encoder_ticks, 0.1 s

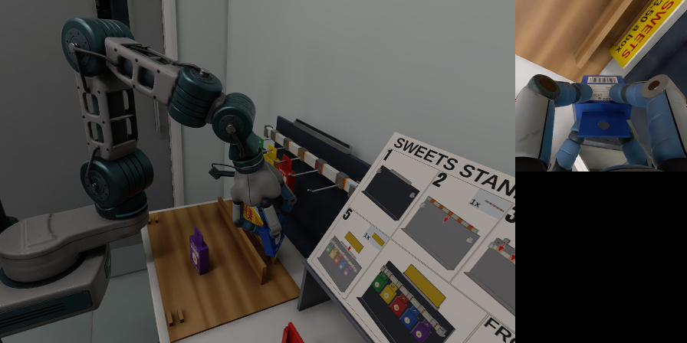R joints -10 61 -7 123 -23 48 -23, 508 -170 1021, 35 -2 -94, 93 -14 35, 36, tips 0 -27 156, 27 0 156, 0 28 156, -27 0 157. Torso joints 581. Base. Camera 223 -620 1400, 43 79 -43, 89 -45 7
1938,2739,1970,3447,1789,2591,1781,36,0,-27,156,27,0,156,0,28,156,-27,0,157,581,0,0,2048

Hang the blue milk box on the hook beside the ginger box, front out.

1917,2743,1968,3422,1792,2626,2016,21,0,-22,154,18,0,153,0,19,153,-17,0,153,581,0,0,2048
